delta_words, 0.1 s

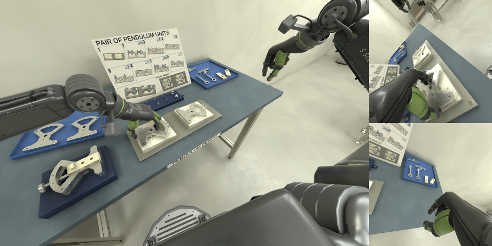R 320 225 458, 0 100 0, -7 0 100, 9, tips 15 30 125, 15 63 125, 6 43 74, -10 40 66, -22 39 59. L -144 357 288, -11 99 5, -82 -6 -57, 67, tips 15 -6 124, 23 -88 125, 6 -88 125, -10 -43 56, -22 -42 51. Base. Camera 407, 0 74 68, 100 0 0

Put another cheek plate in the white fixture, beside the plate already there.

R right 0 close 1t501501499i500500500m500500500r500500501l500500500 L down 1 tipnear 3 tipright 2 close 15t501481499i500510500m500509499r500500501l501501501 B500500500
